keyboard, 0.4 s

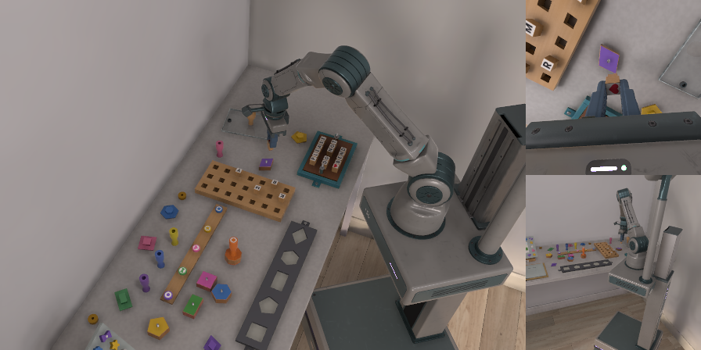R 91 1305 1280, 0 100 0, -30 0 95, 18. Base. Camera 1413, 4 75 66, 100 -5 0

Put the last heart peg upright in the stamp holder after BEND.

> d88 w21 q17 x18
